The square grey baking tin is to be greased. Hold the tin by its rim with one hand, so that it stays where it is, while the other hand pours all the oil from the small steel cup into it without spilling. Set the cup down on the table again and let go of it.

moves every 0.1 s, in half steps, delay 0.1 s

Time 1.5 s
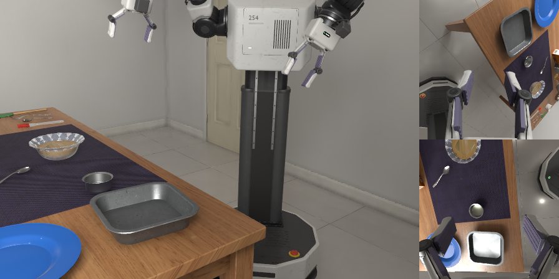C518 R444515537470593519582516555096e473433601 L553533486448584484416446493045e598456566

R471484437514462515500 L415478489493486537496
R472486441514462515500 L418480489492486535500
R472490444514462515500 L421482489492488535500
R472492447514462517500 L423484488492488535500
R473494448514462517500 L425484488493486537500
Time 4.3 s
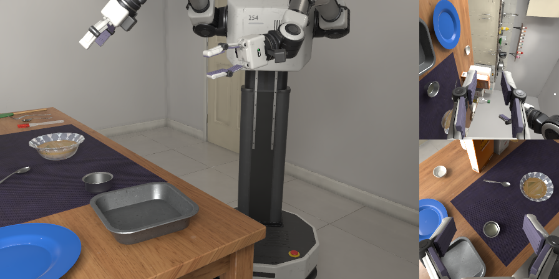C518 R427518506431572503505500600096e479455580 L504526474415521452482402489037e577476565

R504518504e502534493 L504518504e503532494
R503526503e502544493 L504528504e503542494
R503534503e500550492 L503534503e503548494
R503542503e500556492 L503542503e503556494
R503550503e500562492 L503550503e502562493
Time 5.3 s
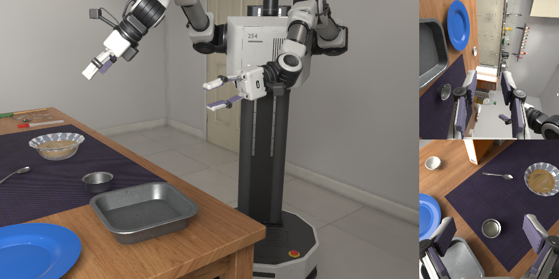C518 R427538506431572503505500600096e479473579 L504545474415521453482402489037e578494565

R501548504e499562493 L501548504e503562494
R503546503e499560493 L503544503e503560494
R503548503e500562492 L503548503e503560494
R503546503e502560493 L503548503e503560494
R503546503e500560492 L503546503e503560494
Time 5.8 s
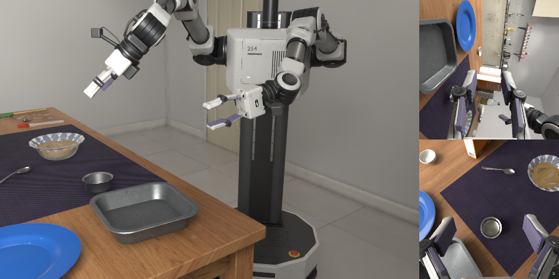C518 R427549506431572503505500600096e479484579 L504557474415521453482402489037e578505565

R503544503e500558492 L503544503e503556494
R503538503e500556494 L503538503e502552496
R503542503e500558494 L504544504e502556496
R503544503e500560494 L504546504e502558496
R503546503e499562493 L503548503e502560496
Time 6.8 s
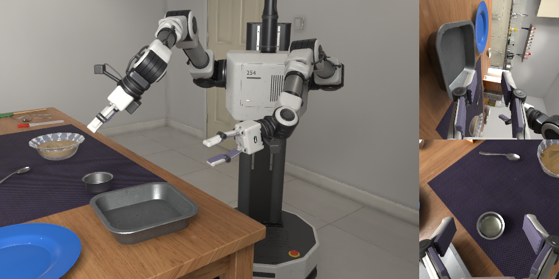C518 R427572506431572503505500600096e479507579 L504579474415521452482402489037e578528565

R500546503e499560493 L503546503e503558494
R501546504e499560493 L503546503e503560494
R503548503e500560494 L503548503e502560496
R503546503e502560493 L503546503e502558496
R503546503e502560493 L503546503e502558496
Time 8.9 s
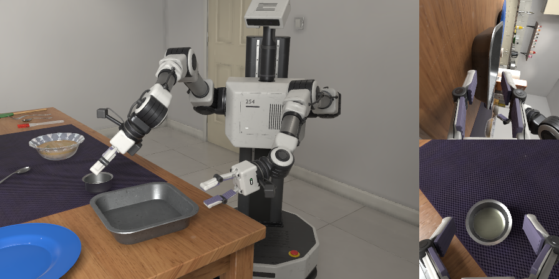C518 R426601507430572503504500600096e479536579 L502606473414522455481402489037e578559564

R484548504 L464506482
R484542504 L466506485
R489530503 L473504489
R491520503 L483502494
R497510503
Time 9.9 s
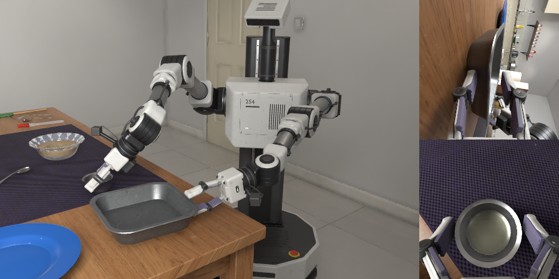C518 R421612507430572503503499600091e475542577 L494608467413521455481402489034e577581560

R501498501500500500460
R501498501500500500490
R501498501500500500490 L503500509
R503498503500500500490
hold
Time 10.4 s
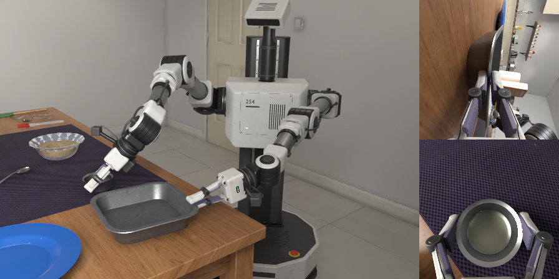C518 R421612507430572503503499600082e475542577 L494608467413520454483402490005e577582560

R501498501
hold
hold
hold
hold
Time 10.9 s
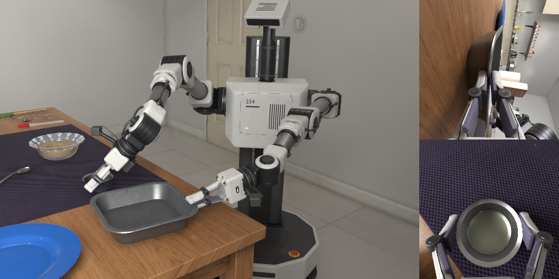C518 R421612507431572503503499600082e475542577 L493608467413520454483402490005e577582560

hold
R501488501
R503476500
R507456496499492501500
R516442488499484501500
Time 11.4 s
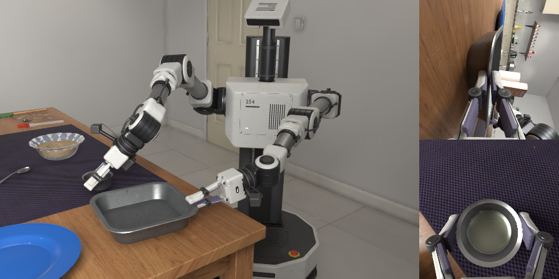C518 R422610507431572503503499600082e475542577 L493608467413520454483402490005e577582560

R536436468500472500500
R558440445499466499500
R577454430500462500500
R588468422500462500500
R593482420500464500500
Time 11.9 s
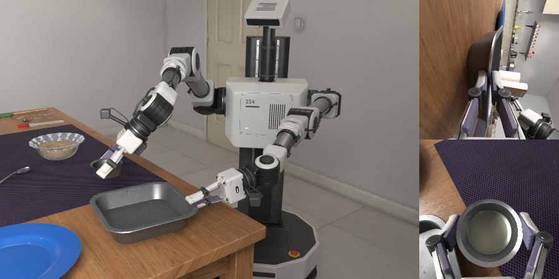C518 R433598496432572486479499598082e482536579 L493608467413520454483402490005e577582560

R596490421497466497500
R597496422496468493500
R598496426493468487500
R595494432492468480500
R586492440489468474500
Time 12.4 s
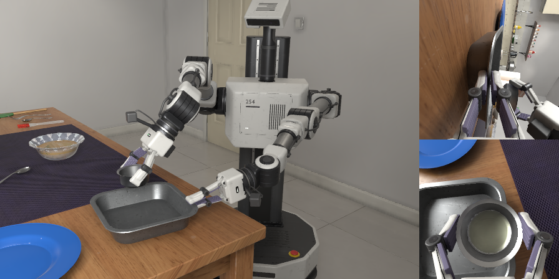C518 R455596477442575468454503589082e493542574 L493608467413520454483402490005e577582560

R566492457491470470500
R549492473491474470500
R526494489494482476500
R513494499496488484500
hold
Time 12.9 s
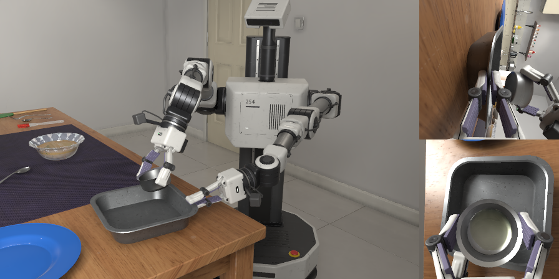C518 R468594469466582454440519578082e494544573 L493608467413520455483402490005e577582560

R501498504499498496500
hold
hold
hold
hold
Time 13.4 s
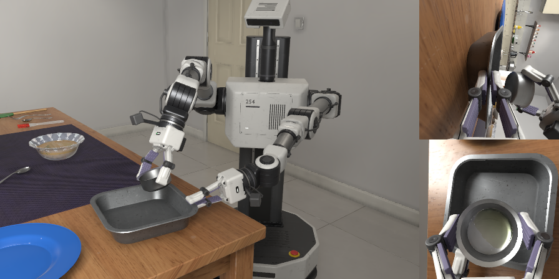C518 R468594469469582453439521576082e492542574 L493608467413520455483402490005e577582560

hold
hold
R503498503500500494500
R503496503500502489500
R501494501498504477500
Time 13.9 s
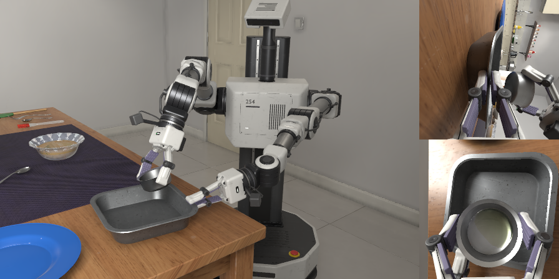C518 R468594469470583453440522577082e492543574 L493608467413520455483402490005e577582560

R500494503495506469500
R499494501493506460500
R499494501491506459500
R497494503491506459500
R497496503491506459500
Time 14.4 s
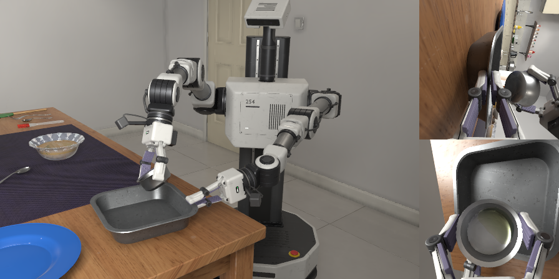C518 R468594468491586450452540578082e486544574 L493608467413520455483402490005e577582560

R496496504491506459500
R496498504493506460500
R496496504491506462500
R496498504491504464500
R496496504491502464500
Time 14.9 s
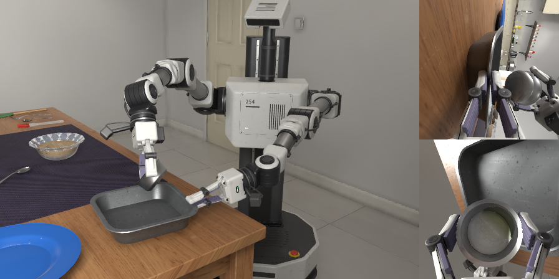C518 R466593468516582445472558577082e477544575 L493608467413520455483402490005e577582560

R494498506491502464500
R494498506491502464500
R494498506491502464500
R494498506492502466500
R494498506491502467500
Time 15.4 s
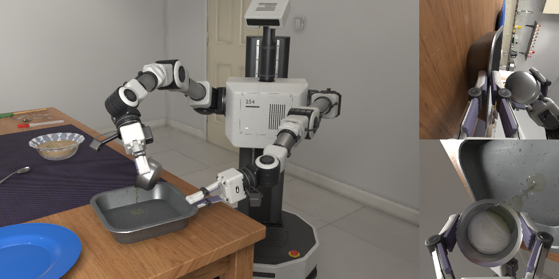C518 R465593469537570439492568573082e469546577 L493608467413520455483402490005e577582560

R493498507490502466500
R493498507491502464500
R491496505490502463500
R491496505488500461500
R490496507487500460500
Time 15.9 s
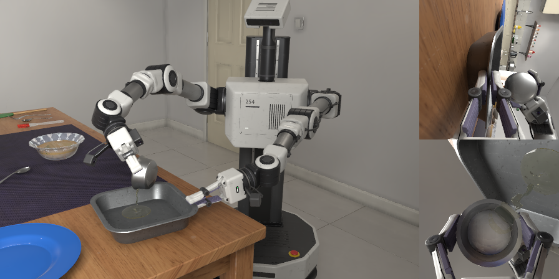C518 R462593469554552434514572568082e462550578 L493608467413520455483402490005e577582560

R490494507488500459500
R490494507488500459500
R490496507488500461500
R491498505491500470500
R494496506494500479500
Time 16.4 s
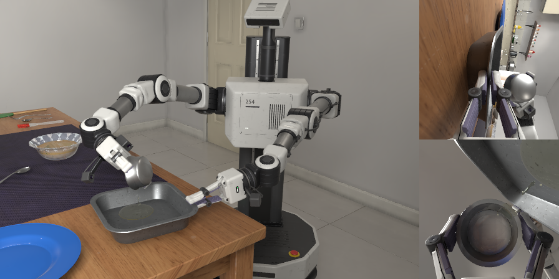C518 R459593470566527430537570561082e456558578 L493608467413520455483402490005e577582560

hold
hold
hold
hold
hold
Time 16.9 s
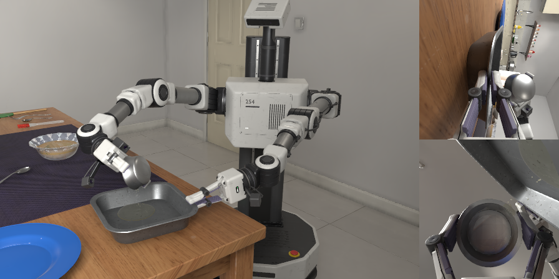C518 R459592470568521430541568560082e455561578 L493608467413520455483402490005e577582560

hold
hold
hold
hold
R504498504
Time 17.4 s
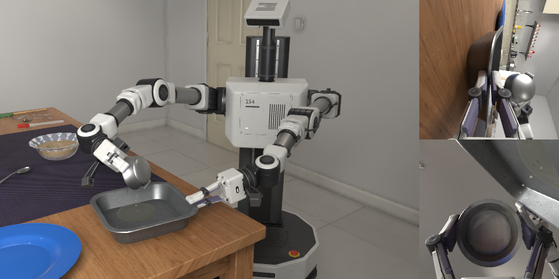C518 R459592470568521430541568560082e455561578 L493608467413520455483402490005e577582560

hold
hold
hold
hold
hold
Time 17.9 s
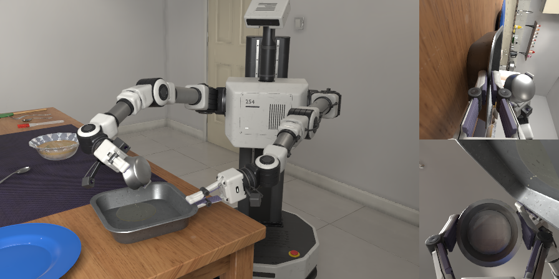C518 R459593470568521430541568560082e455561578 L493608467413520455483402490005e577582560

hold
hold
hold
hold
hold
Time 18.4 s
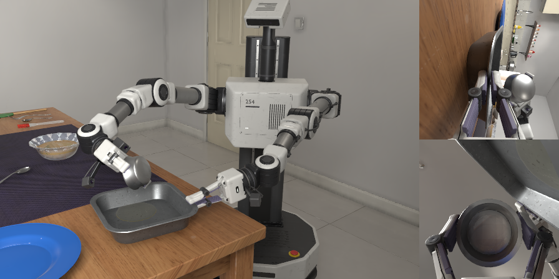C518 R459593470568521430541568560082e455561578 L493608467413520455483402490005e577582560

hold
hold
hold
R506496503501500504500
R507496502503500511500
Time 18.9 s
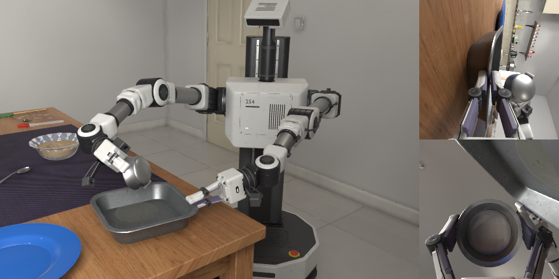C518 R459593470568521430541568560082e455561578 L493608467413520455483402490005e577582560

R511498500505500523500
R514500500509500533500
R514500500512500539500
R514500500512500541500
R514500500512500541500
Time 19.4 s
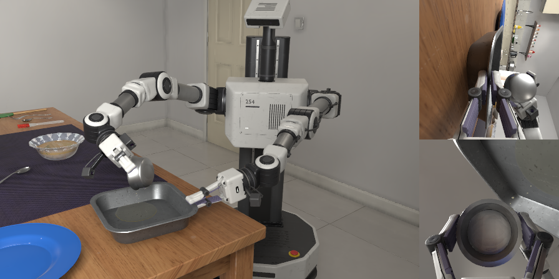C518 R461593470562539432526572564082e457556578 L493608467413520455483402490005e577582560

R516498499512500541500
R514498500512500541500
R514498500510500543500
R513498502510498543500
R514498500512498541500
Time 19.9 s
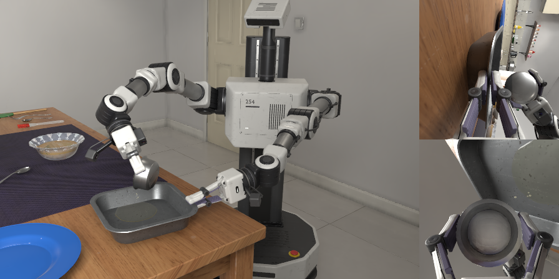C518 R464593469545563436501571571082e464548578 L493608467413520455483402490005e577582560

R513498502512500541500
R511498500512504541500
R504496504510508540500
R498496507512512539500
R490498515512514539500
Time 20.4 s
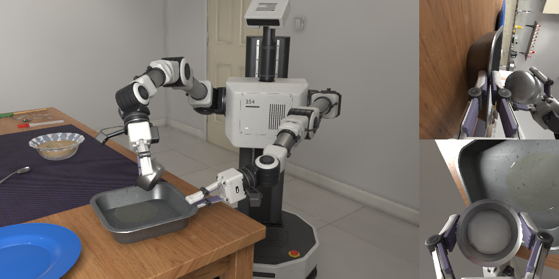C518 R465593469520579442481561577082e473544577 L493608467413520455483402490005e577582560

R483498519513516540500
R474498528515516539500
R467500532515516539500
R461500537516516537500
R456500541517516539500
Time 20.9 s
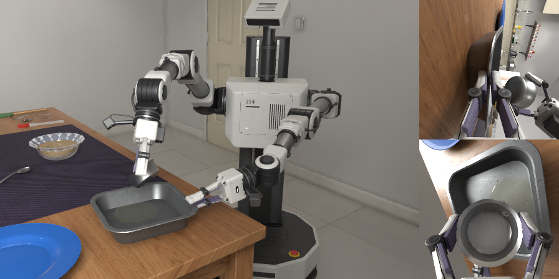C518 R459593473488586450474546585082e480538578 L493608467413520455483402490005e577582560

R451500547519514537500
R446502551519514537500
R442504555520514536500
R440506556522516537500
R439506558523514536500
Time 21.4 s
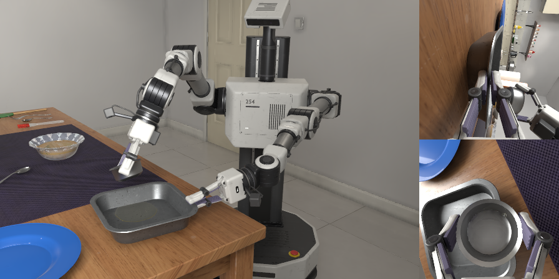C518 R446594484458584465473525593082e483534580 L493608467413520455483402490005e577582560

R440510559523514536500
R439516561525514535500
R439520563522518532500
R435530568515526522500
R433540572507534510500
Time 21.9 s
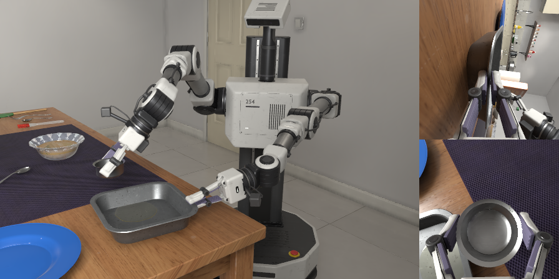C518 R432598497433573485480502598082e482534580 L493608467413520455483402490005e577582560

R445550561503536503500
R463554546501532499500
R484550526503522500500
R495540513
R501528504
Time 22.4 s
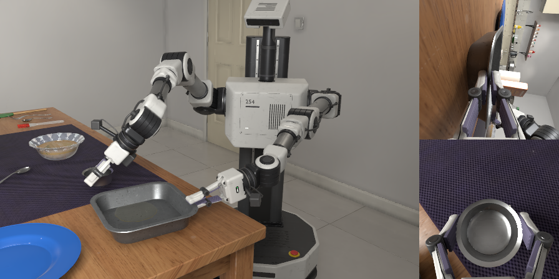C518 R422609507430572502503500600082e476540578 L493608467413520455483402490005e577582560

R503520503
hold
R501502504
hold
hold
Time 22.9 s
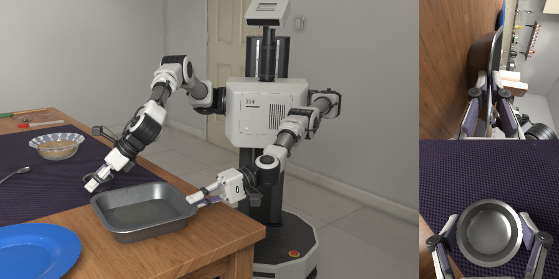C518 R422612507430572503504499600082e475542577 L493608467413520455483402490005e577582560

hold
hold
R501500501500500500514 L505498509501500499530
hold
hold
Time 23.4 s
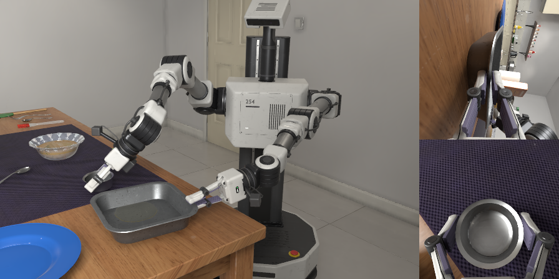C518 R422613507430572503504499600089e475542577 L493608467413520455483402490015e577582560

hold
R503492503 L507496510501502499500
R507484502 L514496515
R514468503 L529490519
R524442505 L553480530
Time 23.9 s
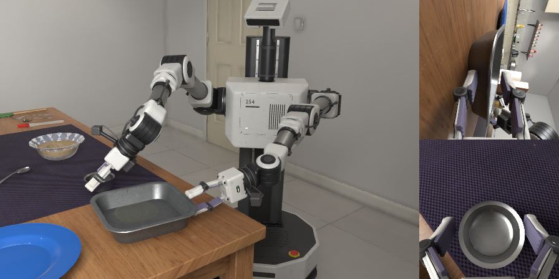C518 R422611507430572503504499600096e475542577 L494608468413521456482402489036e577579560

R531418509 L571466537
R535402517 L582452540500500500500
R535398525 L581438533
R530400532 L572426520
R524410537 L556424507
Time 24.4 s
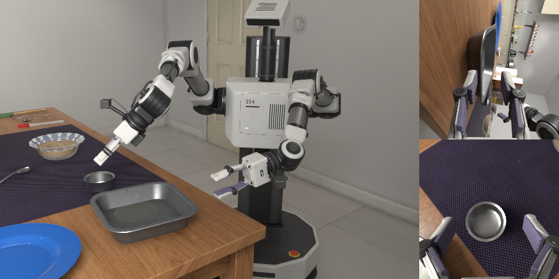C518 R429592510430572503503500600096e480531583 L511598475413521455482402490036e581552565

R518432533 L535436500
R511458526500500500500 L521456496
R504480513 L509476497
hold
hold
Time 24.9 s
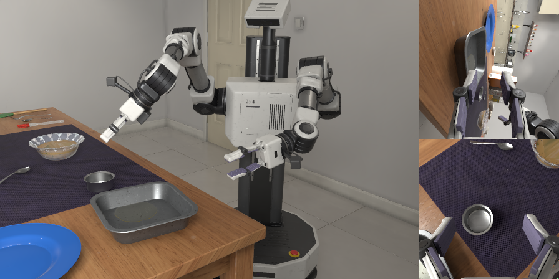C518 R432580516430572502503500600096e482521590 L517587475413521455482402489036e585542568

R503498503
hold
hold
hold
hold
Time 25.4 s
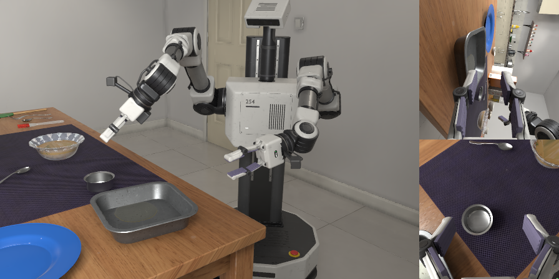C518 R432580516430572503503500600096e482521590 L517587475413521455482402489036e585541568

hold
hold
hold
hold
hold
